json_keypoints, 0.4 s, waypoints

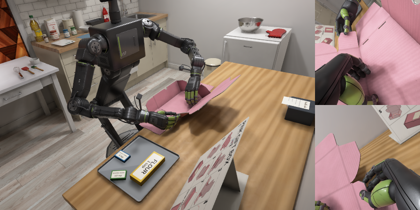R 533 -149 901, 30 92 -25, 95 -31 2, 6, tips 16 36 124, 21 66 125, 4 48 126, -13 51 122, -28 53 109. L 501 66 861, 20 0 -98, -10 100 -2, 47, tips 14 -16 125, 21 -77 125, 4 -78 125, -12 -78 121, -27 -80 109. Base. Camera 1023 -828 1519, -56 62 -55, 78 63 -7
{"right": {"points": [496.7, -259.6, 930.8, 520.6, -145.1, 900.9, 545.6, -153.2, 901.4], "thumb": [15.8, 35.5, 124.1], "index": [21.2, 65.9, 125.3], "middle": [4.4, 47.7, 125.6], "ring": [-12.7, 50.7, 121.8], "little": [-27.6, 52.5, 109.5]}, "left": {"points": [476.8, 65.9, 978.7, 498.0, 99.4, 860.7, 504.6, 33.1, 861.8], "thumb": [14.5, -15.9, 124.5], "index": [20.6, -77.4, 125.0], "middle": [3.8, -77.7, 125.3], "ring": [-12.2, -78.2, 121.2], "little": [-27.3, -80.5, 109.0]}, "base": [0.0, 0.0, 0.000]}

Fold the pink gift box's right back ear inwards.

{"right": {"points": [503.7, -263.0, 930.6, 530.0, -149.1, 900.7, 554.0, -157.4, 901.2], "thumb": [15.5, 36.4, 123.8], "index": [21.2, 65.8, 125.3], "middle": [3.8, 47.5, 125.4], "little": [-27.5, 52.5, 109.5]}, "left": {"points": [479.1, 56.4, 979.5, 501.2, 89.4, 861.5, 506.6, 23.1, 862.7], "thumb": [14.5, -16.3, 124.5], "index": [20.6, -77.5, 125.0], "middle": [3.8, -78.2, 125.4], "ring": [-12.9, -78.6, 121.3], "little": [-27.4, -80.5, 109.0]}, "base": [0.2, -0.1, 0.000]}
